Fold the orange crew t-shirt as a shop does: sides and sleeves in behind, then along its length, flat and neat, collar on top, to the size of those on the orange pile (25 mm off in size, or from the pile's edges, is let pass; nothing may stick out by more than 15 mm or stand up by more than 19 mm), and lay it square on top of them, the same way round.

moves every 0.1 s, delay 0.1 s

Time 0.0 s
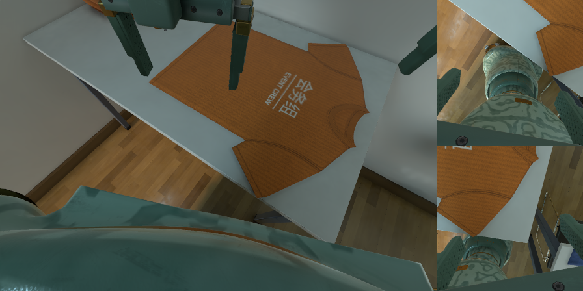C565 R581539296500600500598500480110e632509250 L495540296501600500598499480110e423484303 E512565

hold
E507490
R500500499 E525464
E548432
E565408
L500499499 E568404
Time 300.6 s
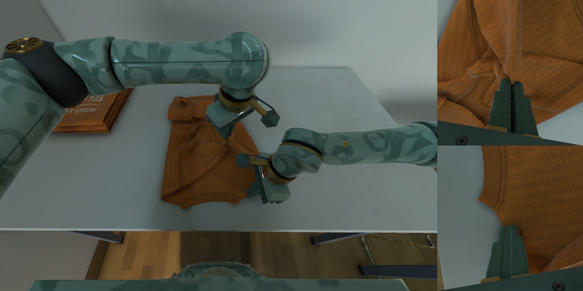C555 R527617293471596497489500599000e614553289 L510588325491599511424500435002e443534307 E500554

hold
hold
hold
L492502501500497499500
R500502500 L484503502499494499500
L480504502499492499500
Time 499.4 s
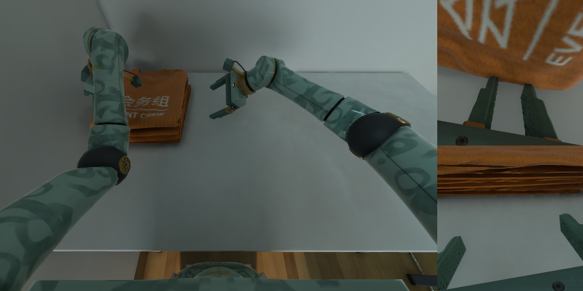C555 R498600371425564519499471596110e581562302 L405593360443582502501503400028e444579293 E500554

L500508500
L500507500499500500503
L500507500
L500507500499500500504
L500508500499500500500
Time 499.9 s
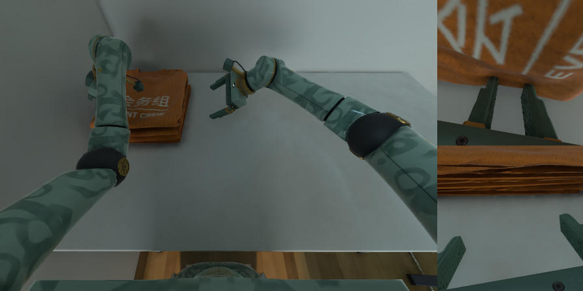C555 R498600371425564519499471596110e581562302 L405597360443582500502501400028e443580293 E500554

L500508500499500500500
L500505500
hold
hold
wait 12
L500496500500500500500
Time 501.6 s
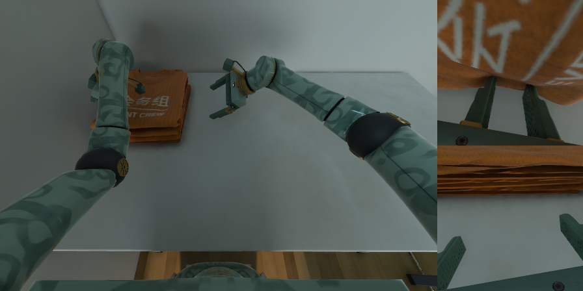C555 R498600371425564519499471596110e581562302 L405599360442582499502500400031e443580293 E500554

L500490500501500500500
L500486500
L500484499502500500500
L500484499
L501485500501500499496
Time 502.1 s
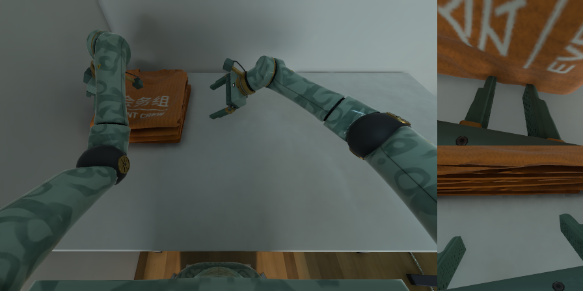C555 R498600371425564519499471596110e581562302 L405592360442582501502502400032e444578294 E500554

L504486505503501498500
L508488510504501496492
L511489513505500495500
L511490513505500494493
L511489513505501494500
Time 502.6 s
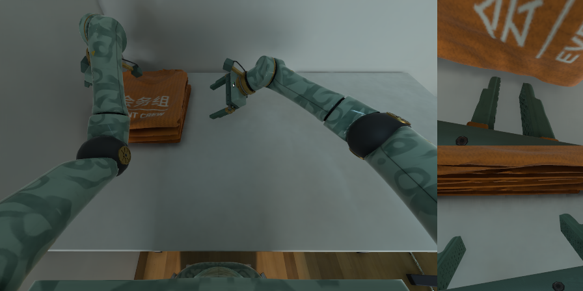C555 R498600371425564519499471596110e581562302 L409586365448585507501509400020e446573297 E500554

L510490512505501495500
L506493508503500497500
hold
hold
hold
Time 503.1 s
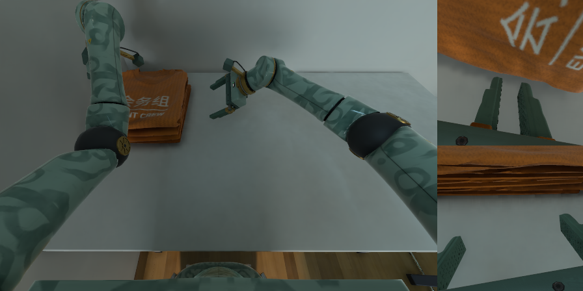C555 R498600371425564519499471596110e581562302 L411584369453587511501513401020e447569299 E500554

hold
L505490499502501498513
L511480499504501496526
L514474499505501495500
L514475499505501495513
L513476500505501495500
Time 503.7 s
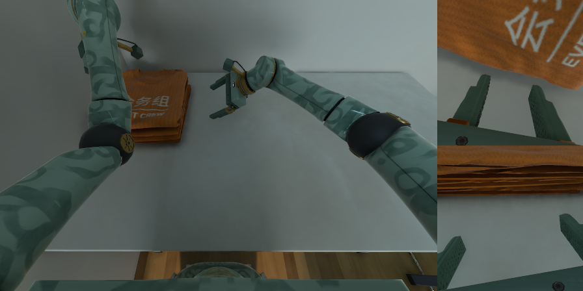C555 R498600371425564519499471596110e581562302 L416576369458589517501519402058e451567300 E500554

L512475500505501496513
L513475499505501496500
L513475499505501495512
L513475500505501495500
L513475500505501495513
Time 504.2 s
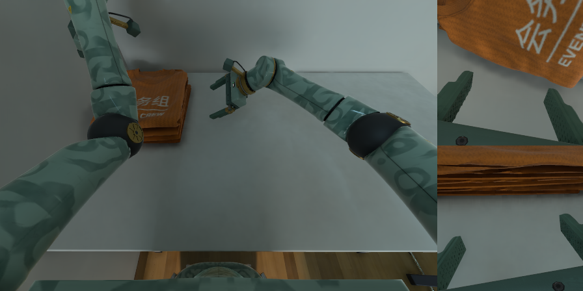C555 R498600371425564519499471596110e581562302 L422563369466590526501528404084e458560302 E500554

L513475499505501496500
L513474499505501496513
L513475499505501496500
L512477500504501495500
L508485500503501497500
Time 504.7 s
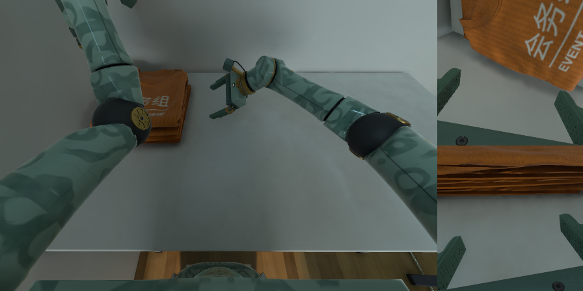C555 R498600371425564519499471596110e581562302 L429551369473590535501536407110e464552303 E500554

L503494499
hold
hold
R507488496500501498500
R515477492500501496500
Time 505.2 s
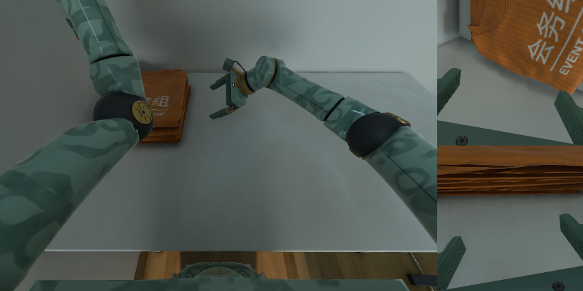C555 R498600371425564519499471596110e582561302 L431548369475590537501538408110e464552303 E500554

R519471490500501495500
R518473490500501495500
R518472491500501495500
R518472490500501495500
R519472490500501494500
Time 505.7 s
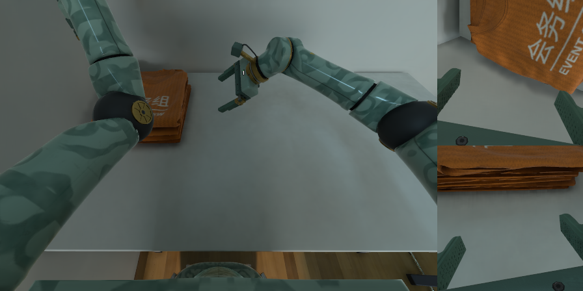C555 R507585367432570521499470595110e594552301 L430548369475590536501538407110e464551303 E500554

R518472490499502494500
R518472491499502495500
R518472490500501495500
R518472490500501495500
R517474491500501495500
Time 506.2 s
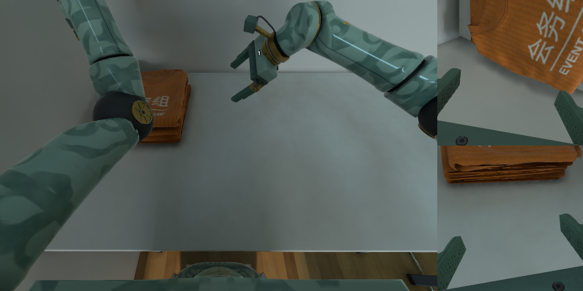C555 R517571362439576523499470595110e602541299 L430548369475590536501538407110e464552303 E500554

R510483494
hold
hold
R500499500
hold
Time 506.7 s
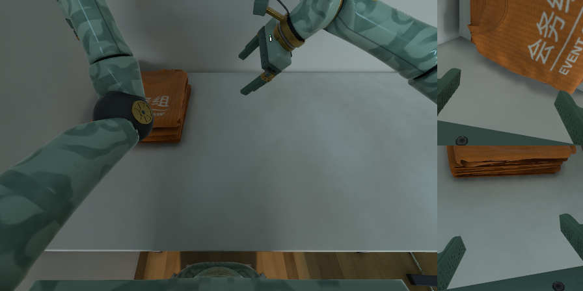C555 R520566360442578523499471596110e604538298 L430548369475590536501538407110e464552303 E500554

hold
hold
hold
hold
hold
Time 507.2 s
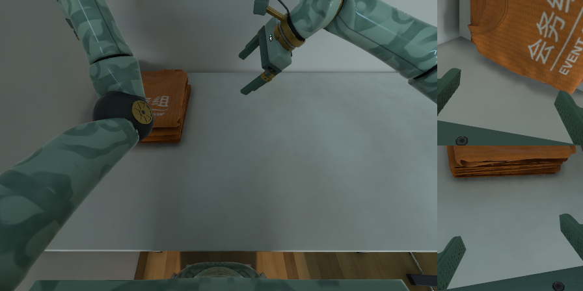C555 R520565360442578523499471596110e604538298 L430548369475590537501538407110e464552303 E500554

hold
hold
hold
hold
hold
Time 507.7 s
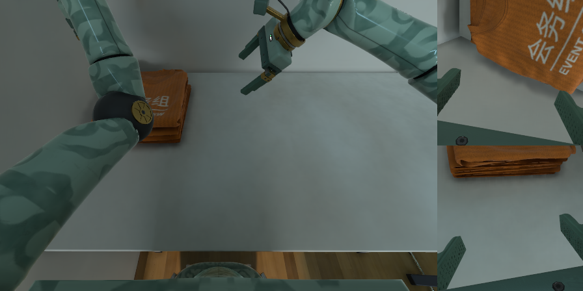C555 R520565360442578523499471596110e604538298 L430548369475590537501538407110e464552303 E500554

done
